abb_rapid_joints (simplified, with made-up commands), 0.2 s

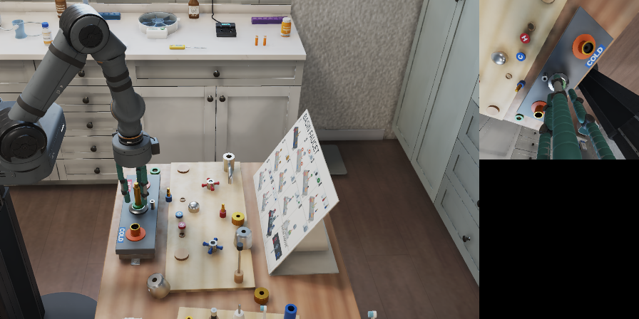R joints 64 -90 33 136 -3 12 38, 367 -22 100, 0 0 -100, -25 -97 0, 42. Torso joints 868. Base. Camera 532 -1168 1093, 9 79 -60, 100 -8 4
MoveAbsJ [63.5,-90.1,32.8,136.4,-3.0,12.3,37.7], v10, fine, tool0;
g_MoveTo 41.6;
Set_torso [867.7];
Set_base [0.0,0.0,0.0];

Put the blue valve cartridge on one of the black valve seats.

MoveAbsJ [60.7,-87.3,22.1,136.8,-6.1,24.1,34.2], v300, fine, tool0;
g_MoveTo 25.6;
Set_base [-0.2,0.0,0.0];
